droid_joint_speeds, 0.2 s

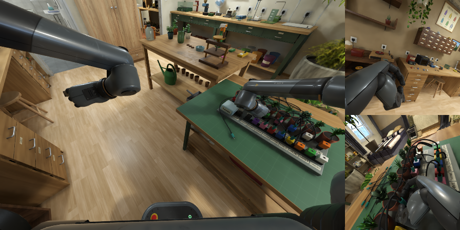R joints 90 74 -114 85 -126 75 24, 609 -512 67, 75 -44 -50, -63 -71 -32, 9, tips 19 29 108, 25 64 109, 6 44 75, -13 40 66. L joints 137 58 -135 111 -96 109 21, 485 325 264, 57 61 -55, 66 -74 -13, 0, tips 13 -40 107, 24 -53 109, 6 -44 67, -13 -42 60. Torso joints 514. Base. Head -1 47. Camera 130 -2 528, 68 -2 -74, -3 -100 0

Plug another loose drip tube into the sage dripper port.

[0.00, -0.01, 0.01, -0.01, 0.01, 0.00, -0.01, 0.92, 0.001, 0.006, 0.001, 0.002, -0.006, -0.003, 0.000, 0.000, 0.000, 0.000, 0.000, 0.000, -0.01, -0.01, 0.00, -0.01, 0.00, 0.00, 0.00, 1.00, 0.008, -0.050, -0.029, -0.006, 0.045, -0.029, 0.000, 0.000, 0.000, 0.000, 0.000, 0.000, 0.000, 0.000, 0.000, 0.00, 0.00, 0.00]
